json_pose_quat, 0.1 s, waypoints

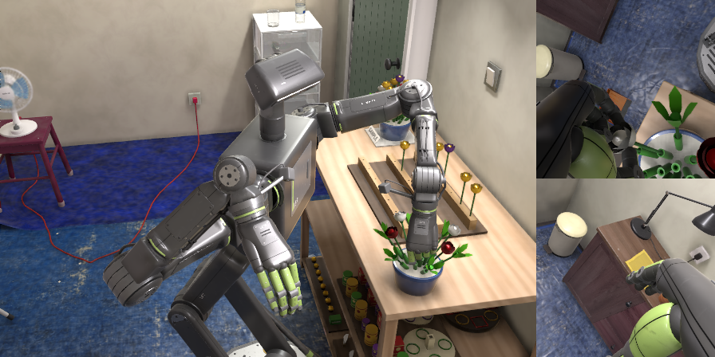R 200 -461 433, -1 0 -100, 82 -57 0, 96, tips 15 -12 123, 21 106 124, 4 106 125, -13 107 122, -28 104 102. L 408 38 185, 5 45 -89, -7 89 45, 12, tips 18 -27 106, 18 -65 107, 7 -44 69, -10 -41 61, -21 -40 56. Base. Camera 472 -1176 1149, -31 79 -53, 93 36 -2
{"right": {"position": [0.200, -0.461, 0.433], "rotation": [0.000, 0.885, 0.466, -0.004], "gripper": 0.096, "thumb": [0.015, -0.012, 0.123], "index": [0.021, 0.106, 0.124], "middle": [0.004, 0.106, 0.125], "ring": [-0.013, 0.107, 0.122], "little": [-0.028, 0.104, 0.102]}, "left": {"position": [0.408, 0.038, 0.185], "rotation": [0.032, -0.026, 0.972, 0.232], "gripper": 0.012, "thumb": [0.018, -0.027, 0.106], "index": [0.018, -0.065, 0.107], "middle": [0.007, -0.044, 0.069], "ring": [-0.010, -0.041, 0.061], "little": [-0.021, -0.040, 0.056]}, "base": [0.000, 0.000, 0.000]}

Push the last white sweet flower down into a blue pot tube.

{"right": {"rotation": [0.000, 0.884, 0.467, -0.005]}, "left": {"position": [0.408, 0.045, 0.172], "rotation": [0.027, -0.025, 0.972, 0.233], "gripper": 0.010, "thumb": [0.017, -0.028, 0.106], "index": [0.019, -0.063, 0.107], "middle": [0.006, -0.044, 0.069], "ring": [-0.010, -0.041, 0.062], "little": [-0.021, -0.040, 0.057]}}
